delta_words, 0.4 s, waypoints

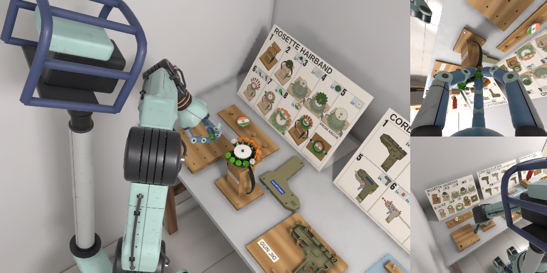R 15 945 802, 51 86 -4, 68 -38 62, 14, tips 0 -16 146, 13 7 146, -12 7 146. Base. Camera 1959, 0 76 65, 100 0 0

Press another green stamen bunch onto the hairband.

R right 31 up 6 near 39 cw 2 tipright 4 close 14t500502499i497499499m502499499
